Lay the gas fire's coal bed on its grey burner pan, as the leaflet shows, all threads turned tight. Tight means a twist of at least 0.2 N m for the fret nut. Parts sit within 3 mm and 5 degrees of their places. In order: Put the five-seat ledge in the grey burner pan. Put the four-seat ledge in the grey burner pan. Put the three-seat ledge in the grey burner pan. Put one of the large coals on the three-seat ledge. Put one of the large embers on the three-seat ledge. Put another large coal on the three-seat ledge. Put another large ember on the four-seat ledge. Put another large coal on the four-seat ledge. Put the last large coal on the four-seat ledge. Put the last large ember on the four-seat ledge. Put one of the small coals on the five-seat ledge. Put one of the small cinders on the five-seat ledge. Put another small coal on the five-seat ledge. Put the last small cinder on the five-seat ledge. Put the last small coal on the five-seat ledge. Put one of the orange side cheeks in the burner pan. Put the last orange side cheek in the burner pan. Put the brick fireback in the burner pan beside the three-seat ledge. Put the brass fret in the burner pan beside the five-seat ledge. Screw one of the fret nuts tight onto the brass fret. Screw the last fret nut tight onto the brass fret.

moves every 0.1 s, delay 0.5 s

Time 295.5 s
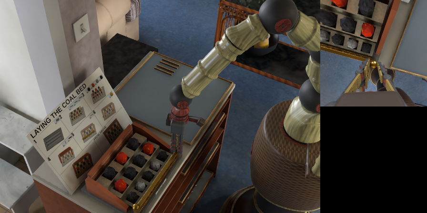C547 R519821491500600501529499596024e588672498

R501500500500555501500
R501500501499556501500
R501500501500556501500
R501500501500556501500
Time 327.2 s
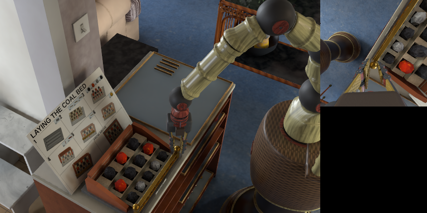C547 R519823491500600501400500503024e587673498

R500498500500559500500
R500498500500559500500
R500498500500559501500
R500498500500559501500
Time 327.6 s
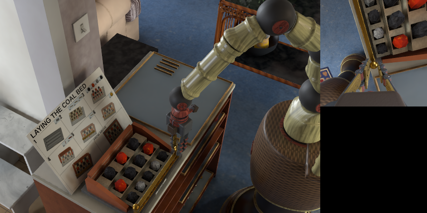C547 R519823491500600500434500576024e587673498

R500497501500559501500
R501497501500560500500
R501498500500560500500
R500498501500560501500
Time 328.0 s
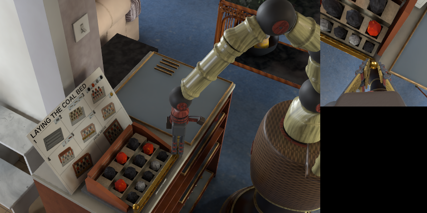C547 R519823491500600500512500599024e586673498

R500498501500547501500
R501498501500525501500
hold
hold
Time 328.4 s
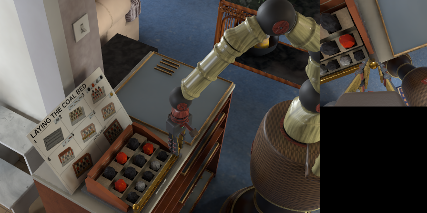C547 R519823491500600501581499558025e586673498

hold
R500499500
R500500500500504501500
R500501500500524501500
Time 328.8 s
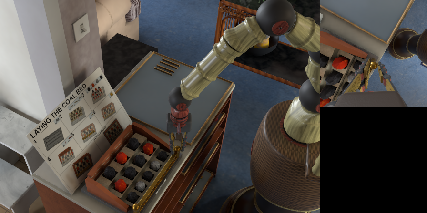C547 R519823491501600501600499500024e586673498

R500501501499545501500
R500500501499557501500
R501500501500559501500
R501500501501560501500
R500499501500556500500
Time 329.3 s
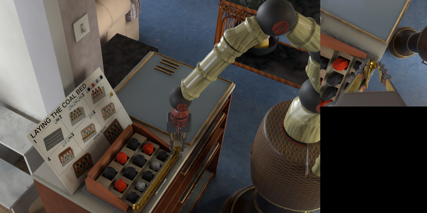C547 R519823491500600501600500494024e586673497

R501499501500537501500
hold
R502499501500504500500
R502499501500501500500
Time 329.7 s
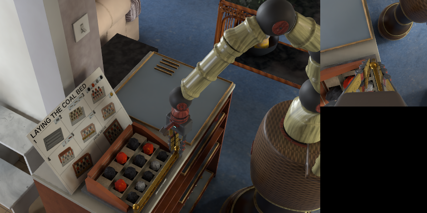C547 R519824491500600500567500426025e586673498

hold
hold
R502499501500500500512
hold
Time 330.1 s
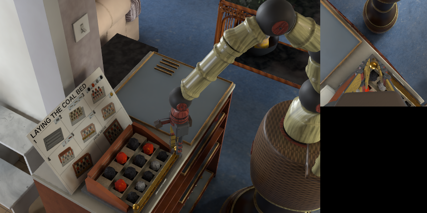C547 R519824491500600500531500405024e586673498

hold
hold
hold
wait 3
R501496500
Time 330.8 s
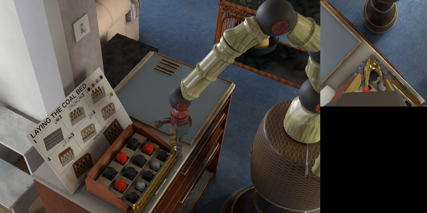C547 R519824491500600500530500405025e586673498

R502485501
R504471501
R508457501
R513451501
R518450502
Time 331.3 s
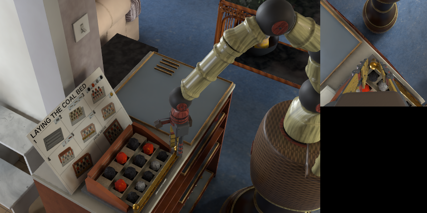C547 R519824491500600500530500405036e586674498

R522453502
R523460502
R520468502
R513482502
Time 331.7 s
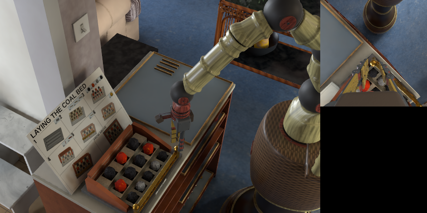C547 R520814491500600500530500405036e593668498

hold
hold
hold
hold
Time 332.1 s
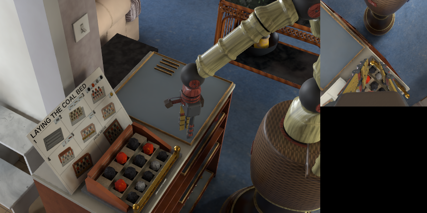C547 R528795491499600500530500405036e610659500

hold
hold
hold
hold
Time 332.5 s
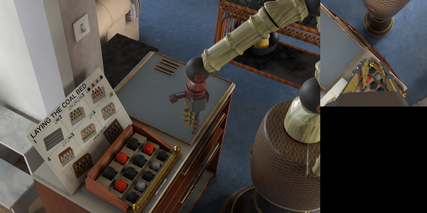C547 R531791492500600500530500405036e614658500

hold
hold
hold
hold
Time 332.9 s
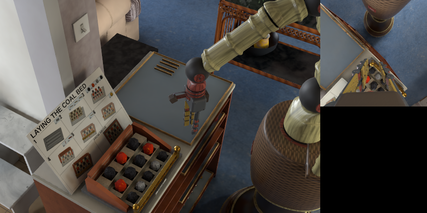C547 R531791492500600500530500405036e615658500

hold
hold
hold
hold
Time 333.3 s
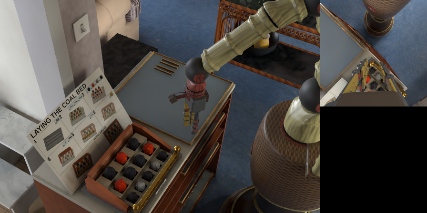C547 R531791492500600500530500405036e614658500

hold
hold
hold
hold
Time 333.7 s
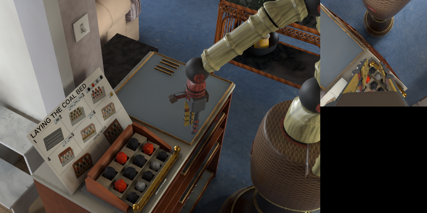C547 R531791492500600500530500405036e614658500

done
